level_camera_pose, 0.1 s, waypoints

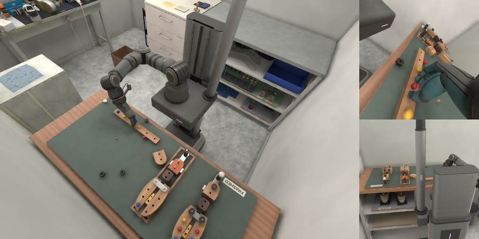R -198 729 489, 0 100 0, 62 0 -78, 29, tips 13 17 104, 17 58 105, 4 59 105. Base. Camera 773, 5 82 57, 100 -7 0
R450682372500600500562500422029t500500500i500500500m500500500 B500500500

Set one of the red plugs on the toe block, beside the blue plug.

R451683372500600500563500422019t499505500i500495500m500494500 B499499500
